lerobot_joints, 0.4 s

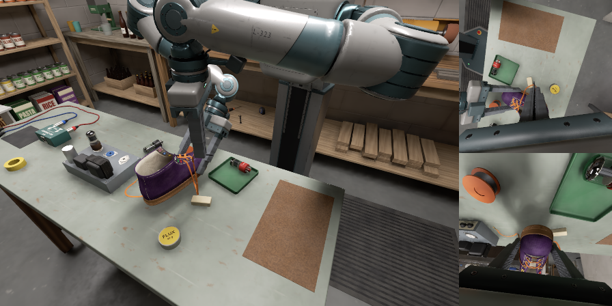R joints 98 12 -123 119 -147 78 -59, 633 0 85, 74 6 -67, -8 100 0, 80. L joints 92 24 -80 82 90 -101 4, 680 118 224, 0 0 -100, 82 57 0, 2. Torso joints 698. Base. Camera 927 430 527, -58 -53 -62, -66 75 -2
{"right_j1.pos": 97.8, "right_j2.pos": 11.7, "right_j3.pos": -122.9, "right_j4.pos": 119.2, "right_j5.pos": -146.9, "right_j6.pos": 78.3, "right_j7.pos": -58.5, "right_grip.pos": 63, "left_j1.pos": 92.3, "left_j2.pos": 23.7, "left_j3.pos": -79.8, "left_j4.pos": 82.2, "left_j5.pos": 90.2, "left_j6.pos": -101.3, "left_j7.pos": 3.5, "left_grip.pos": 1, "t1.pos": 698.5, "forward.pos": 0.0, "left.pos": 0.0, "turn_left.pos": 0.0}

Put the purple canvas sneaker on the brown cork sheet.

{"right_j1.pos": 97.8, "right_j2.pos": 11.9, "right_j3.pos": -123.0, "right_j4.pos": 119.2, "right_j5.pos": -147.3, "right_j6.pos": 78.3, "right_j7.pos": -58.4, "right_grip.pos": 55, "left_j1.pos": 92.3, "left_j2.pos": 23.4, "left_j3.pos": -79.8, "left_j4.pos": 81.8, "left_j5.pos": 90.1, "left_j6.pos": -101.3, "left_j7.pos": 3.4, "left_grip.pos": 0, "t1.pos": 698.5, "forward.pos": -38.0, "left.pos": 84.8, "turn_left.pos": -3.8}
